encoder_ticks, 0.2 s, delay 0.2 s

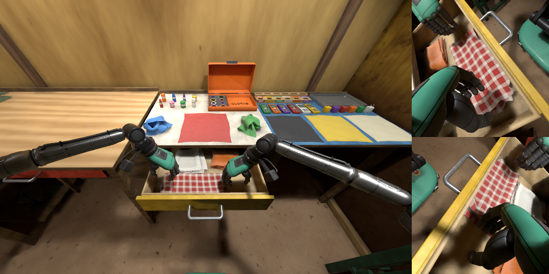R joints 64 48 -72 99 84 -67 -46, 462 -130 747, 0 -20 -98, 0 98 -20, 46, tips 15 16 125, 21 77 125, 4 77 125, -13 78 122, -28 80 109. L joints 83 53 -90 99 94 -63 -48, 473 174 775, 0 27 -96, 0 96 27, 42, tips 15 -18 124, 21 -76 126, 4 -76 125, -12 -76 121, -28 -78 109. Torso joints 205. Base. Head 0 32. Camera 165 0 1260, 75 0 -66, 0 -100 0
2780,2593,1234,3176,2999,1290,1526,46,15,16,125,21,77,125,4,77,125,-13,78,122,-28,80,109,2996,2656,1023,3180,3117,1330,1503,42,15,-18,124,21,-76,126,4,-76,125,-12,-76,121,-28,-78,109,205,0,0,2048,2049,2407

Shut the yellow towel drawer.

2778,2591,1233,3174,2999,1291,1524,46,15,16,125,21,77,125,3,77,125,-13,78,122,-28,80,109,3037,2673,1025,3204,3143,1299,1515,43,15,-17,125,21,-76,125,4,-76,125,-12,-77,121,-28,-78,109,206,0,0,2048,2048,2408
